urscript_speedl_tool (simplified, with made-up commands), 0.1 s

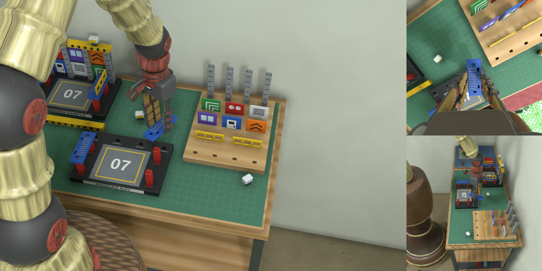R -110 961 859, 0 100 1, 79 0 -62, 35. Base. Camera 1094, 0 76 65, 100 -1 0

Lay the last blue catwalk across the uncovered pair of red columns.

speedl(in_tool([-0.125, 0.053, -0.018, 0.00, 0.00, -0.66]), a=5)
rq_move(209)
set_base([0.000, 0.000, 0.00])
